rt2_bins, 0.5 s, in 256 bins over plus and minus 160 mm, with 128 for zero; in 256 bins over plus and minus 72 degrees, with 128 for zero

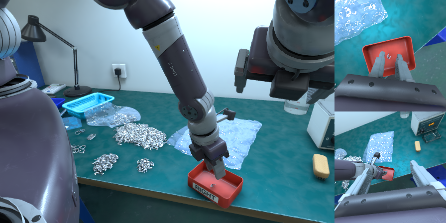R 459 -118 346, 58 49 -65, 61 -79 -5, 94. L 483 16 66, 31 -4 -95, -11 -99 0, 28. Camera 152 -305 464, 45 78 -44, 86 -51 -2

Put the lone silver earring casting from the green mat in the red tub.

0 128 128 128 128 128 128 0 111 130 187 128 128 128 92
